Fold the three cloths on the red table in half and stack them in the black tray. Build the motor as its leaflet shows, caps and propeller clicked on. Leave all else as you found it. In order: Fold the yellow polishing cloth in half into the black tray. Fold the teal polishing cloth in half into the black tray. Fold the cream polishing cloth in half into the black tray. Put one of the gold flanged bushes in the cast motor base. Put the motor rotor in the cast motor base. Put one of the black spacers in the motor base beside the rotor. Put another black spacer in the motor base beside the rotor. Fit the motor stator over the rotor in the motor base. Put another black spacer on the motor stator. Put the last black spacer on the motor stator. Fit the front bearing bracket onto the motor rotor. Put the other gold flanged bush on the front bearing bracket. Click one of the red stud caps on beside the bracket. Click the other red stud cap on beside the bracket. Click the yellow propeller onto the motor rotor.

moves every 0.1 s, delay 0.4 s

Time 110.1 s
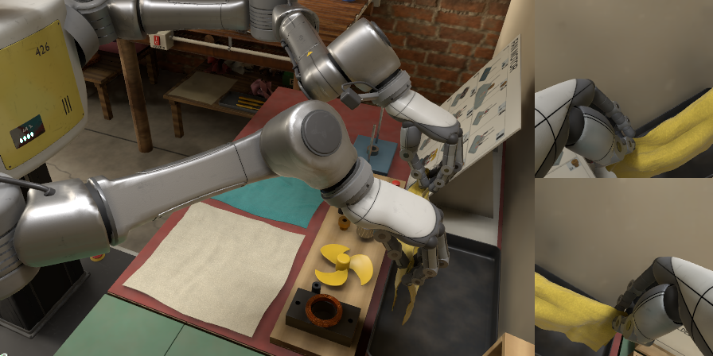C539 R543624353520598503591482462000t518545633i524560635m506562636r489555631e426585328 L561624396512598484409518538000t518454633i524439635m507441635r489446632e498591497

R499511501t501517493 L499510501t501484493
R499507501t501517493 L498508501t501484493
Rt501517493 L499503501t501484493
Rt501517493 Lt501484493
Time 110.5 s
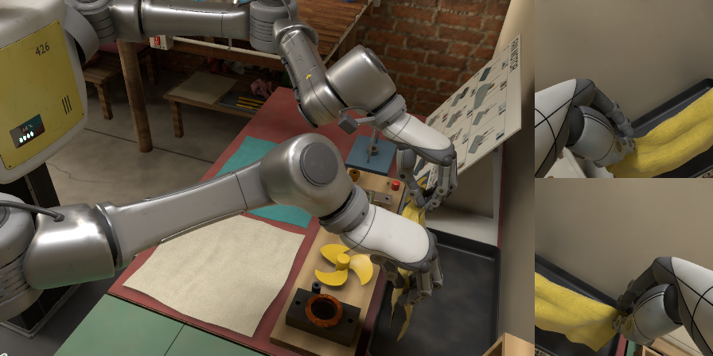C539 R544633353521598503591481462000t518545633i524560635m506562636r489555631e426591328 L561633395513598483409519538000t518454633i524439635m507441635r489446632e498597497

Rt501517493 Lt501484493
Rt501517493 Lt501484493
Rt501517493 Lt501484493
Rt501517493 Lt501484493
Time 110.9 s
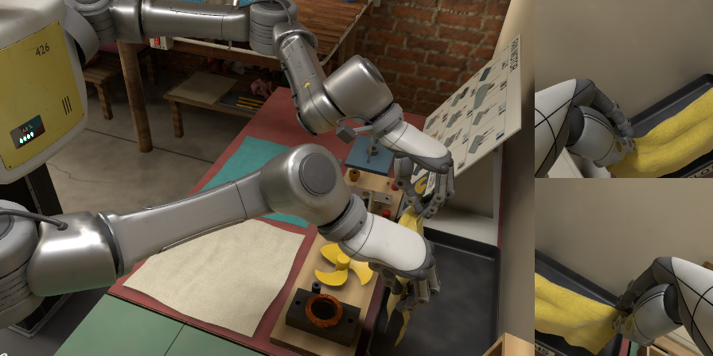C539 R544636353522598503591481462000t518545633i524560635m506562636r489555631e426594328 L561636395514598483409519538000t518454633i524439635m507441635r489446632e498598498

Rt501517493 Lt501484493
R499499501t501517493 L499498501t501484493
Rt501517493 Lt501484493
Rt501517493 Lt501484493
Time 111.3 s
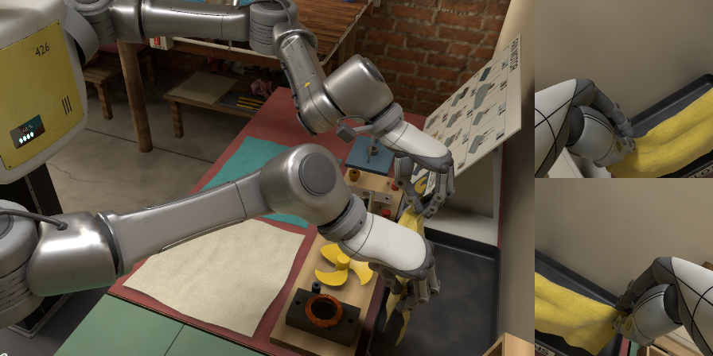C539 R544636353522598503591481462000t518545633i524560635m506562636r489555631e426594328 L561636395514598483409519538000t518454633i524439635m507441635r489446632e498598498

Rt501517493 Lt501484493
Rt501517493 Lt501484493
Rt501517493 Lt501484493
Rt501517493 Lt501484493
Rt501517493 Lt501484493
R498499501t501517493 L498499501t501484493 B501500500
R495499502t501517493 L495499502t501484493 B503500500
R492499503t501517493 L492499503t501484493 B507500500
R490500504t501517493 L490500504t501484493 B510501500
R488500504t501517493 L489500504t501484493 B513501500
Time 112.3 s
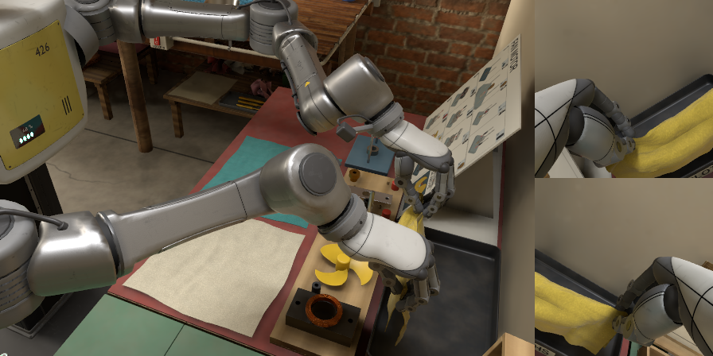C539 R544636353522598503591481462000t518545633i524560635m506562636r489555631e426594328 L561636396514598483409519538000t518454633i524439635m507441635r489446632e498598498

R487500504t501517493e494499494 L487500505t501484493 B514501500
R486498505t501517493e494498494 L485499505t501484493 B514501501
R486498505t501517493e495499495 L486499505t501484493 B513501501
R487498505t501517493e495500495 L488499505t501484493 B512500500
